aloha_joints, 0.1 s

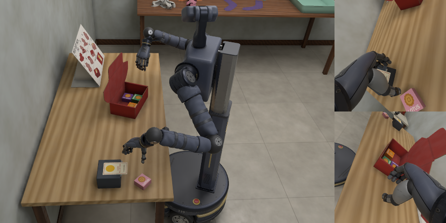R joints 28 52 -20 108 94 -91 -55, 433 -248 925, 0 3 -100, -2 100 3, 43, tips 15 17 124, 21 76 125, 4 76 125, -13 77 122, -28 78 110. L joints -47 26 71 125 85 -85 -54, 208 503 901, 6 12 -99, -89 45 0, 76, tips 15 -1 124, 21 -92 125, 4 -93 125, -13 -93 121, -28 -94 107. Torso joints 685. Base. Camera -214 1536 2069, 20 -75 -62, -96 -29 4
[-0.812, 0.447, 1.242, 2.190, 1.477, -1.489, -0.942, 0.79, 0.015, -0.001, 0.124, 0.021, -0.092, 0.125, 0.004, -0.093, 0.125, -0.013, -0.093, 0.121, -0.028, -0.094, 0.107, 0.493, 0.906, -0.341, 1.889, 1.649, -1.595, -0.965, 0.45, 0.015, 0.017, 0.124, 0.021, 0.076, 0.125, 0.004, 0.076, 0.125, -0.013, 0.077, 0.122, -0.028, 0.078, 0.110, 0.685, 0.000, 0.000, 0.000]

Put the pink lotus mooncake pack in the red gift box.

[-0.856, 0.392, 1.344, 2.102, 1.512, -1.509, -1.032, 0.80, 0.015, -0.001, 0.124, 0.021, -0.092, 0.125, 0.004, -0.093, 0.125, -0.013, -0.093, 0.121, -0.028, -0.094, 0.108, 0.493, 0.906, -0.342, 1.890, 1.649, -1.595, -0.965, 0.45, 0.014, 0.018, 0.125, 0.021, 0.076, 0.125, 0.004, 0.076, 0.125, -0.013, 0.076, 0.122, -0.028, 0.079, 0.109, 0.685, 0.000, 0.000, 0.000]
